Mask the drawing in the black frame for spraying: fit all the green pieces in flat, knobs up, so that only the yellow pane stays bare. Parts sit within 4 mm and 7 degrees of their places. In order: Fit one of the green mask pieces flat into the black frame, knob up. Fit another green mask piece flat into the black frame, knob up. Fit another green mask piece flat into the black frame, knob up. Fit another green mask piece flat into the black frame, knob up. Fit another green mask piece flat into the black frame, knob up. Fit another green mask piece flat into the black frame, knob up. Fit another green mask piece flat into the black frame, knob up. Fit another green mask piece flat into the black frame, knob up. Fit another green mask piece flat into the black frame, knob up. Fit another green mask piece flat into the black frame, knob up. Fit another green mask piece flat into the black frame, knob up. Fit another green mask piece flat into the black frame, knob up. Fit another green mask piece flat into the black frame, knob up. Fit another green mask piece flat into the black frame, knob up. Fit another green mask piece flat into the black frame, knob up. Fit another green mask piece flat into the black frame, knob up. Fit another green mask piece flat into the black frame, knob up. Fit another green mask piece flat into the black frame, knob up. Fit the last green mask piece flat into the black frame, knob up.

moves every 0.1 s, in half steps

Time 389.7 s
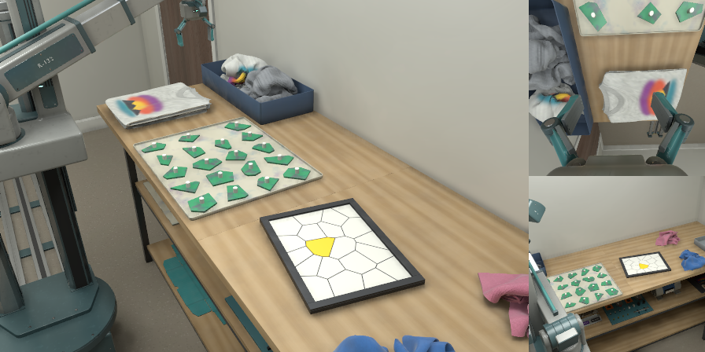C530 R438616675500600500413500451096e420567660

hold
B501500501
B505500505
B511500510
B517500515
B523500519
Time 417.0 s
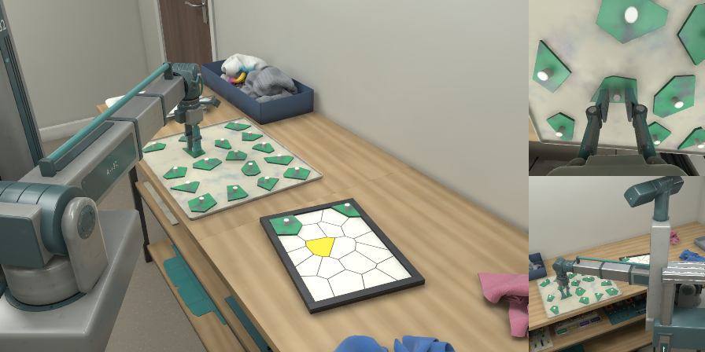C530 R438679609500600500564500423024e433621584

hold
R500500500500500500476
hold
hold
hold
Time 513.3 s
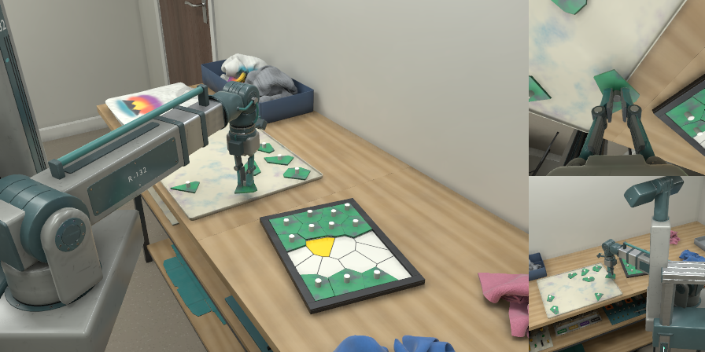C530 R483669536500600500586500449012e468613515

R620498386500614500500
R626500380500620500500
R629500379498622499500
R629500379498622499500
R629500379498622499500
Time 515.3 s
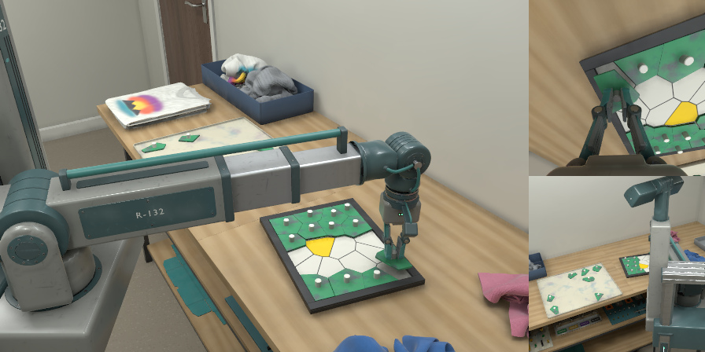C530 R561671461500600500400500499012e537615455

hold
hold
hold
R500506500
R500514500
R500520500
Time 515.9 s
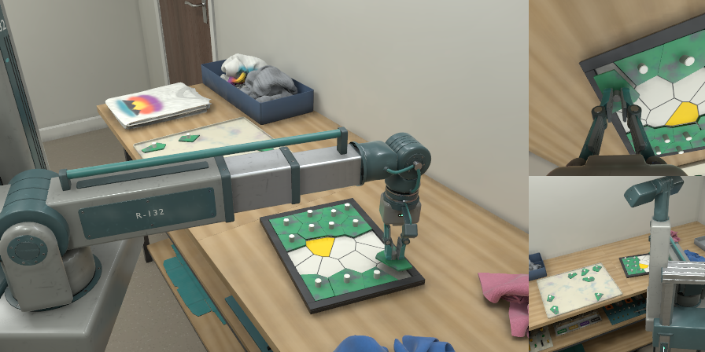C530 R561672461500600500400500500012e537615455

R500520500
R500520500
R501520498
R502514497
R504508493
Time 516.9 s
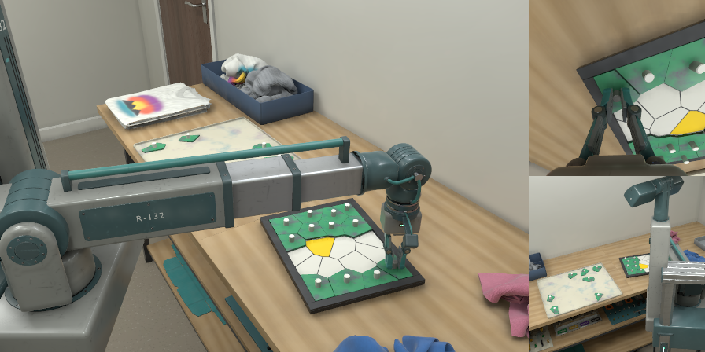C530 R562677460500600500400500500012e538619454

hold
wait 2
R500502500500500500510
R500502500501500498509
hold
R500500500
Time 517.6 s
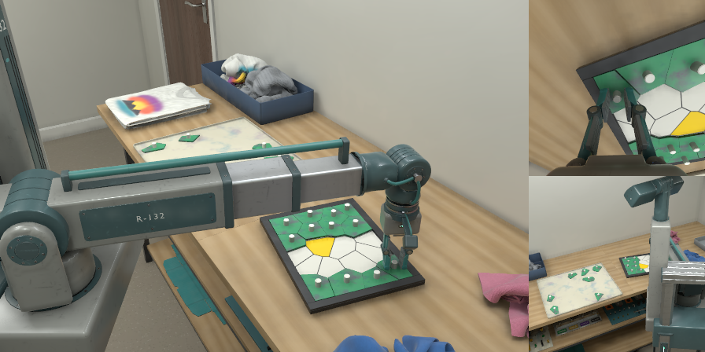C530 R562677460500600500400500500022e538620454

R500498500500500500500
hold
hold
R500500500
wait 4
R500492500
R500484500
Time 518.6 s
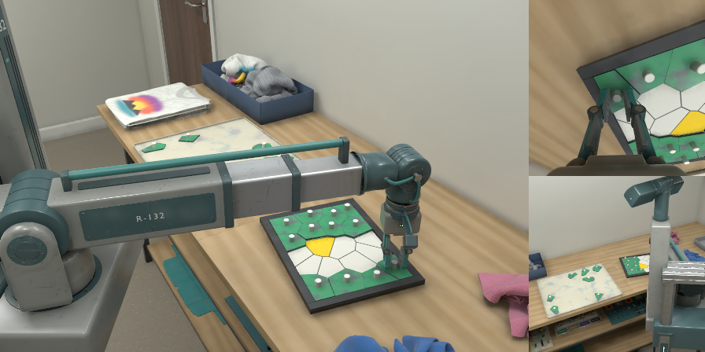C530 R562676460500600500400500500021e538619454

R495470504
R488460509500498500500
R470460522500492500500
R450466537500488500500
R423478559500480500500
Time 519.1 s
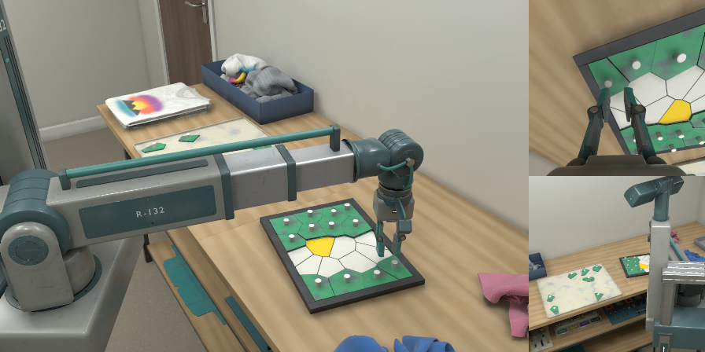C530 R557670464500600500400500496021e534614456

R400488577500476500500
R381496589500470500500
R371500598500468500500
R366500602500466500500
R363500604500466500503
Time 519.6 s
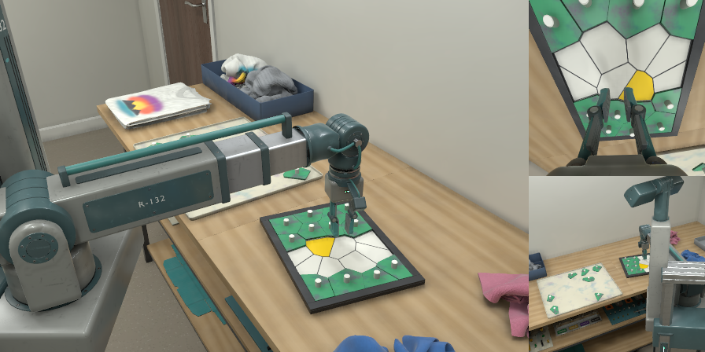C530 R534669482501600500403501476021e513613470

R363500604502466501500
R362500606501466503500
R363500604501466503500
R363502604501466503500
R363502604502466501500
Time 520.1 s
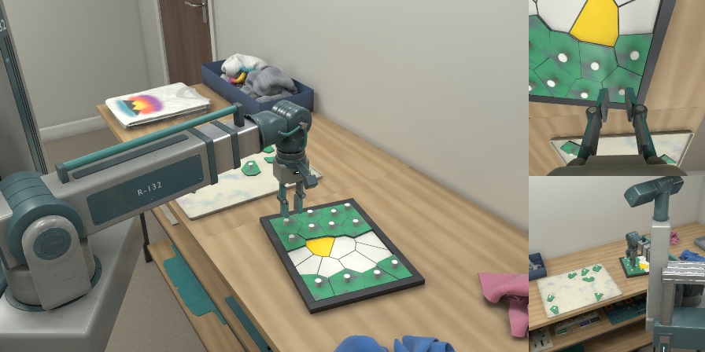C530 R506669503500600499411500454024e489613486

R363500604502466501500
R362500606502466501500
R362500606502466501500
R362500606502468501500
R362500606502468501500
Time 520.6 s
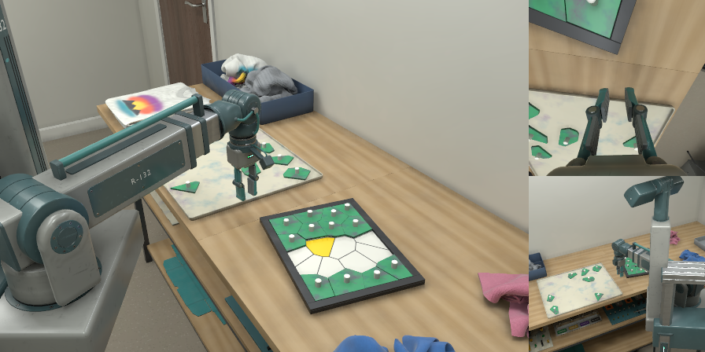C530 R479669524501600500424500435024e466613502

R363500607502466501500
R363500607501466503500
R364500605501466503500
R369502601501468503500
R383504590502472501500
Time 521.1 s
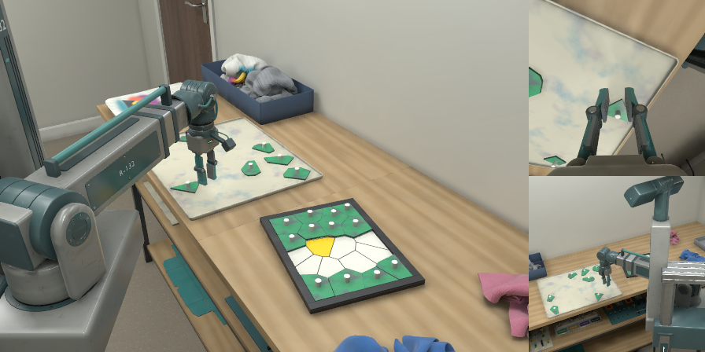C530 R453669544500600500441500419024e445613519

R400510577502476501500
R426516558502482501500
R450522540500488500500
R472522523
R488518512500496500503
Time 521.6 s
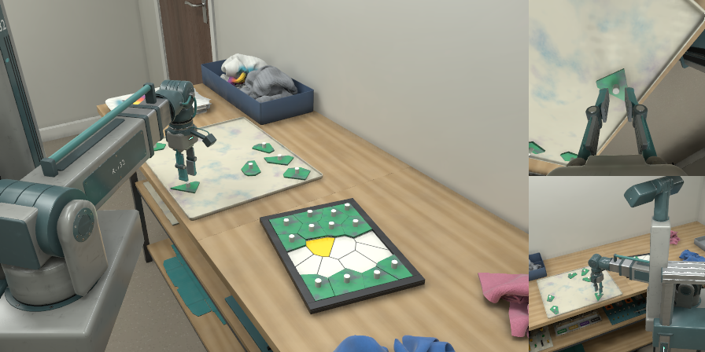C530 R440672553501600500450500414024e433615529

R497512505
hold
hold
hold
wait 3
R500510500
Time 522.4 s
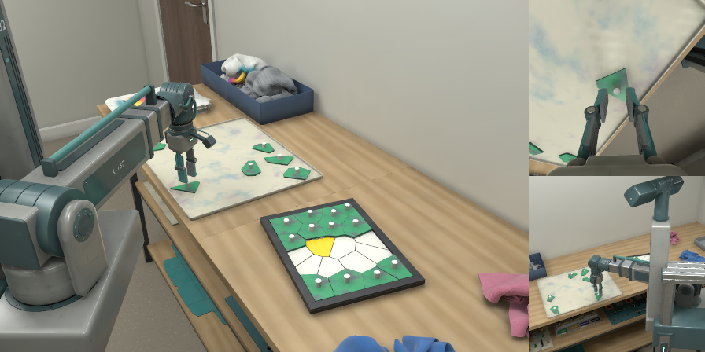C530 R440673554501600500450500413027e433616530

R499518502
R499526502
R499528502
R499522502
R500516500
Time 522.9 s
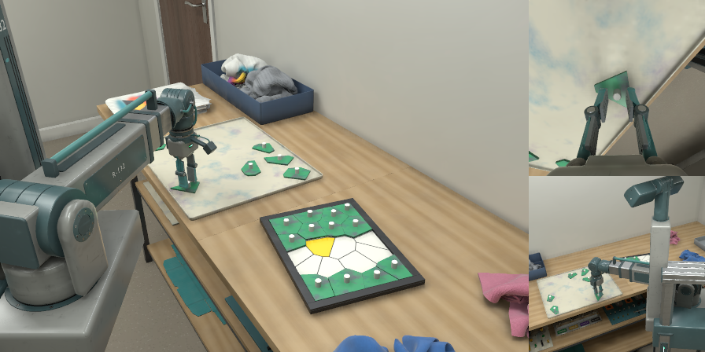C530 R440678554501600500450500413027e433620530

R500508500
hold
hold
R500500500500500500473
hold
hold
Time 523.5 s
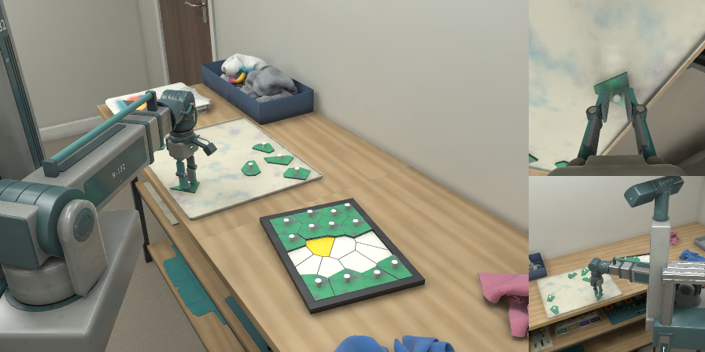C530 R440679554501600500450500413019e433621530

hold
hold
hold
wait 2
R500490500
R500480500
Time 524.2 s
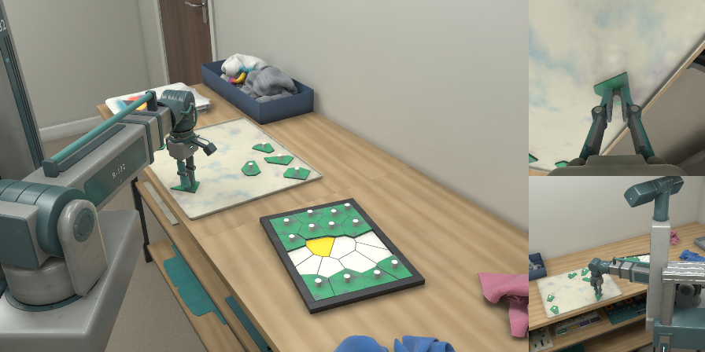C530 R440678554501600500450500413012e433621530

R505464496499498502500
R514452492499494502500
R532452482500482500500
R554460469500470500500
R583474452500454500500
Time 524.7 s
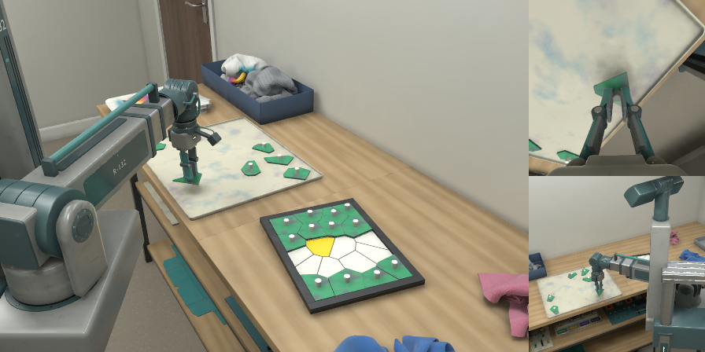C530 R444670552500600500457500410012e436614528

R606486436500440500500
R628496423500428500500
R639500416500422500500
R646500413500418500500
R649500412499416497500
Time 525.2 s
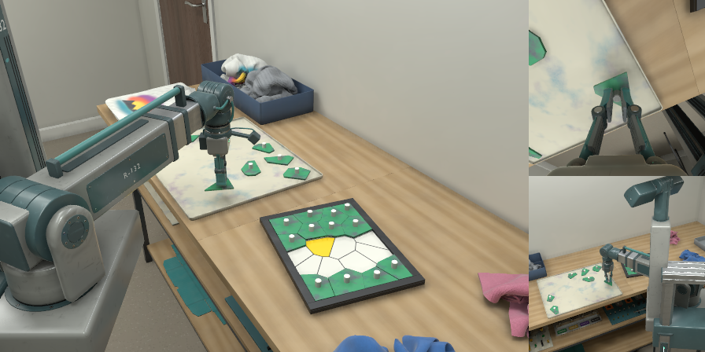C530 R468669537499600500502500400012e456613516

R650500410499416497500
R650500410499416497500
R650500410499416497500
R650500410499414497500
R651500411499414497500
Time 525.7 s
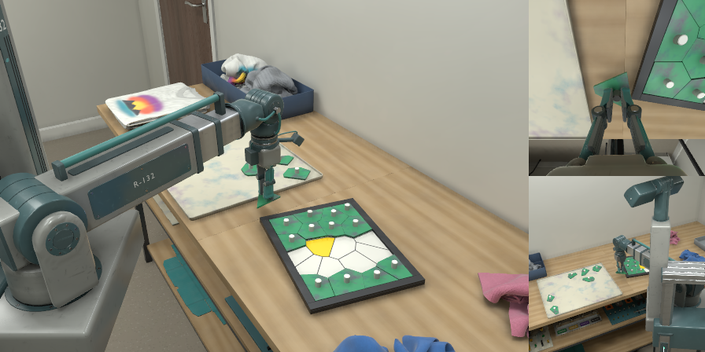C530 R497669520499600501556501417012e480613502

R651500411498416499500
R651502411498416499500
R650502410498416499500
R650500410499416497500
R649500412499416497500
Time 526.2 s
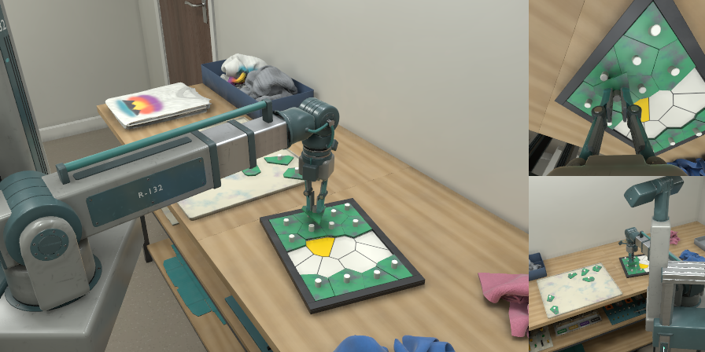C530 R526669503499600500592501461012e506613489

R642502415499420497500
R630506424498426499500
R606508436498440499500
R583510452498452499500
R554510469500470500500
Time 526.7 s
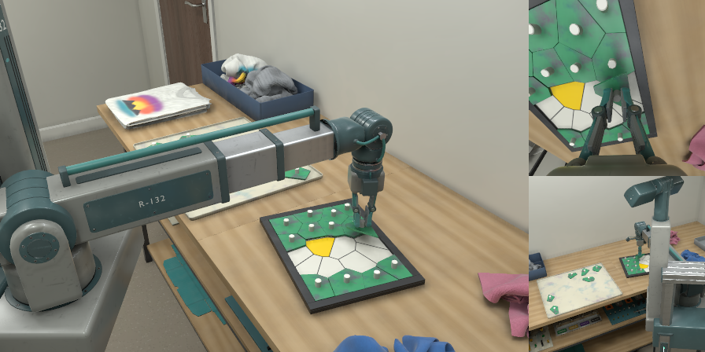C530 R551670488500600500600500507012e528613478

R532510482500482500500
hold
hold
hold
hold
R497506501
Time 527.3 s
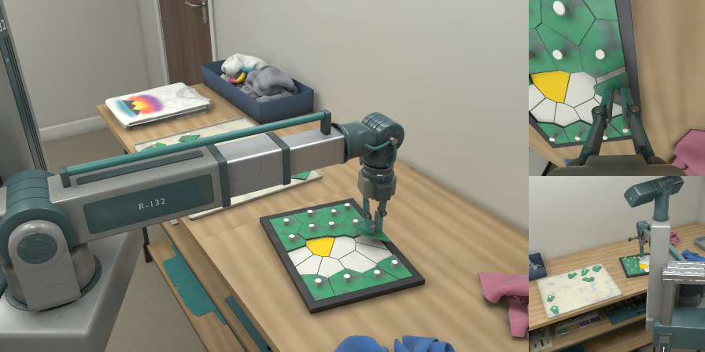C530 R555671486500600500599500515012e532614476

R497512501
R496518502
R497520501
R497520501
R499520502
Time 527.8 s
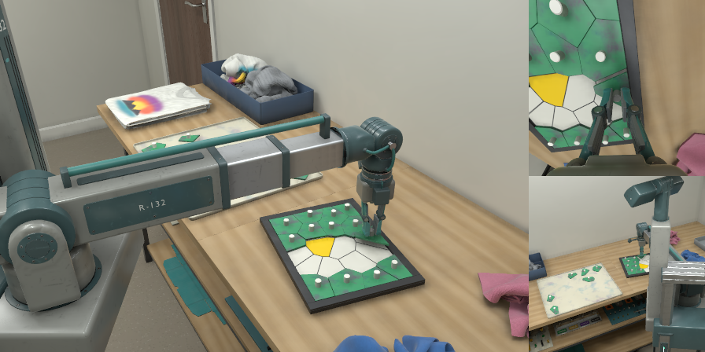C530 R554674486500600500599500515012e531617476

R501516503
R502512504
hold
R502506501
hold
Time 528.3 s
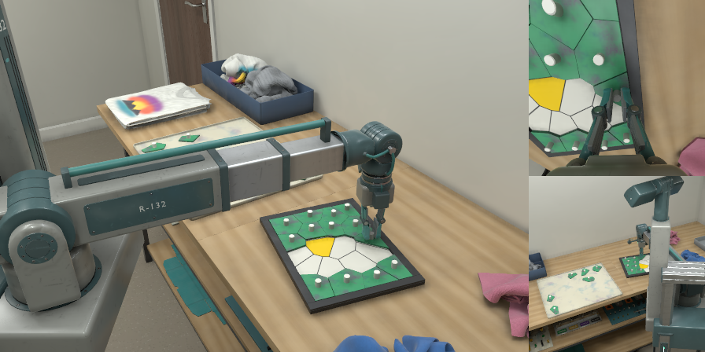C530 R554676486500600500599500515012e531619477

hold
hold
R500502500500500500510
R500502500500500500509
hold
hold
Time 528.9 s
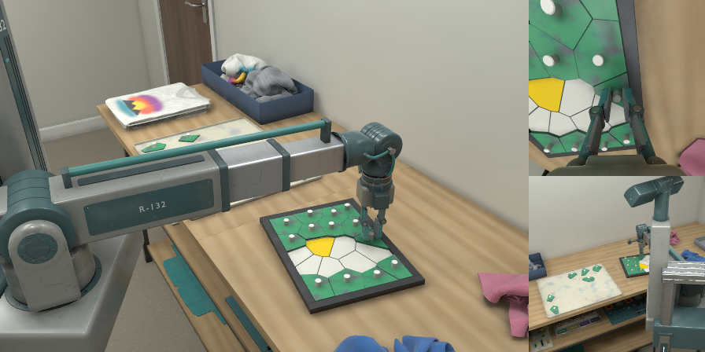C530 R554677486500600500599500515021e531619477

hold
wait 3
R500492500
R500482500
R497470505
R492460514
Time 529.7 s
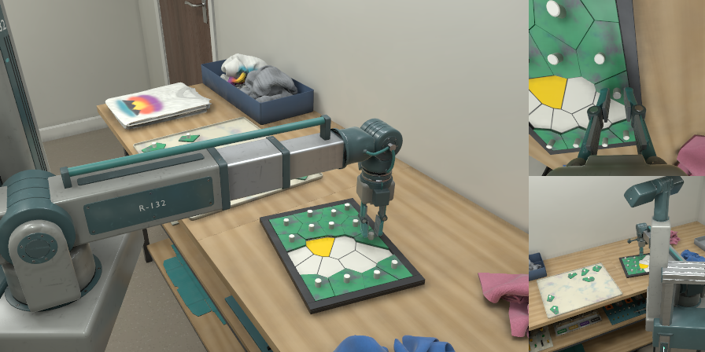C530 R554674487500600500599500515021e531618477

R484460535
R472468558
R458480589
R445490614
R435496636
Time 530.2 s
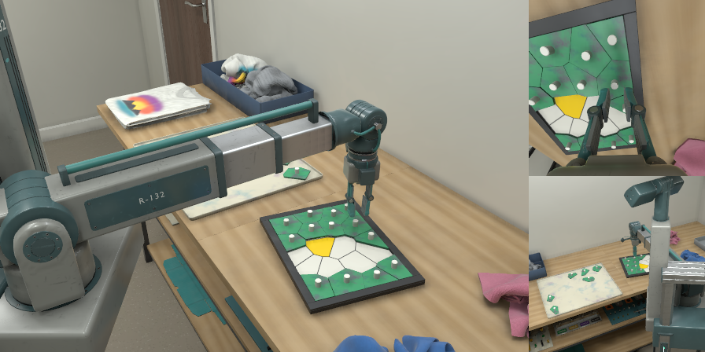C530 R547669501500600500599500515021e526613487

R429498649500500500503
R425500656
R423500659
R423500659
R423500659
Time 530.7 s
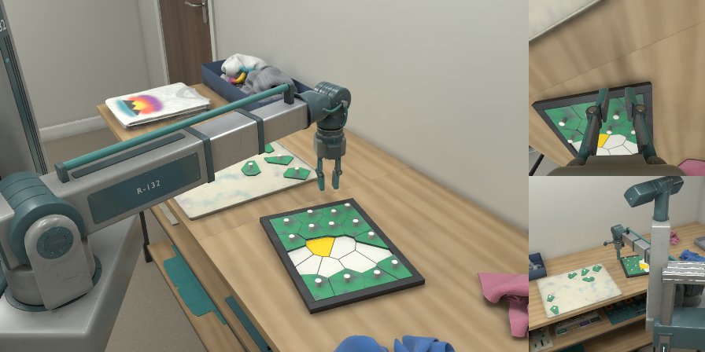C530 R533669532500600499599500515024e515612513

R423500659
R423500659
R423500659
R426500658
R425500656
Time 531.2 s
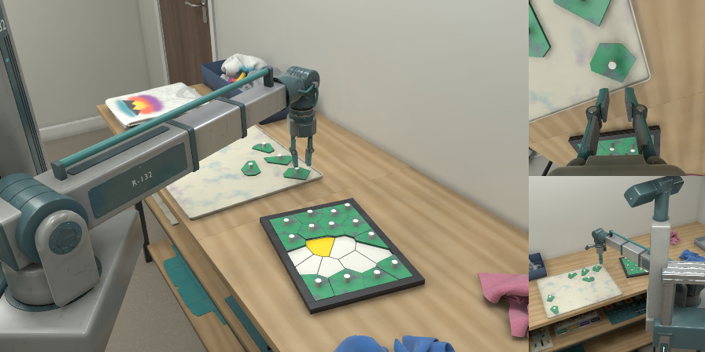C530 R518669563500600499599500515024e503612542

R427502652502500501503
R435504636
R444510616
R458516585
R472520558
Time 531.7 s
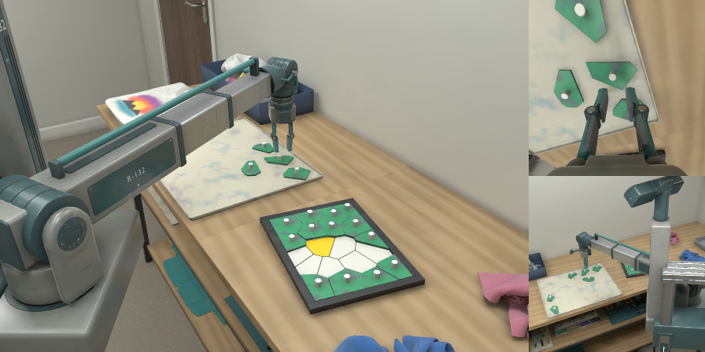C530 R506670587500600500599500515027e493613565

R486520531
R493518515
R497512505
hold
hold
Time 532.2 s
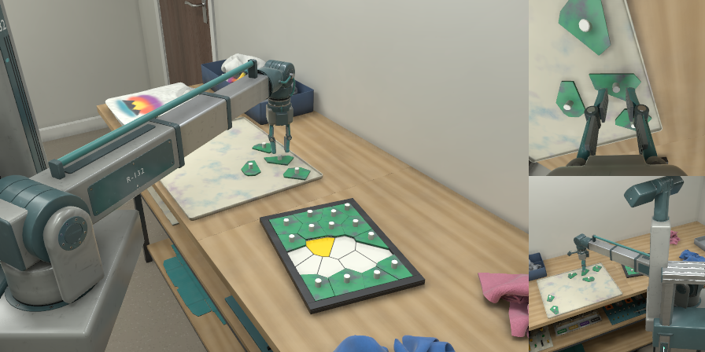C530 R505673590500600500599500515027e492616569

hold
R499510502
R496520502
R496528502
R496530502
R499524502
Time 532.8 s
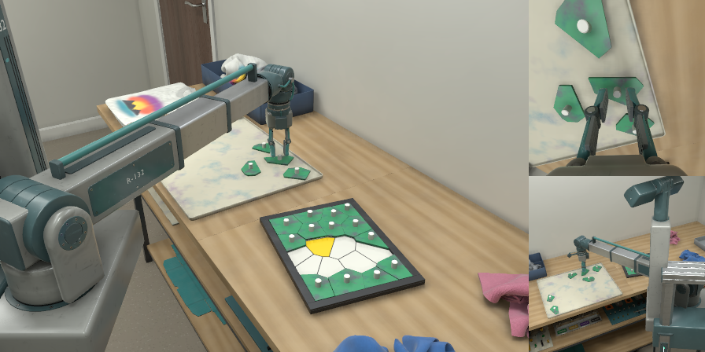C530 R504677590500600500599500515027e491619569

R500516500
hold
R500504500
R500502500500500500473
hold
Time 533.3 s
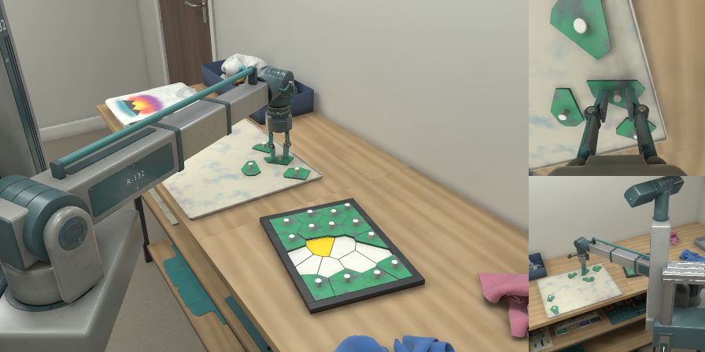C530 R504679590500600500599500515027e491621569

hold
hold
hold
hold
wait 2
R500490500
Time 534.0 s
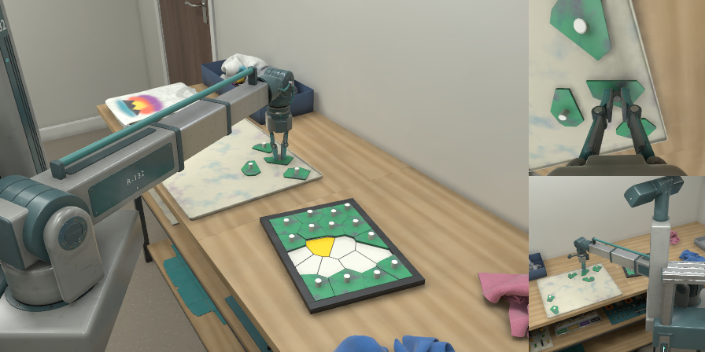C530 R504679590500600500599500515012e491621569

R501478498
R501462494
R507450485500502500500
R514450464500504500500
R525458438500508500500
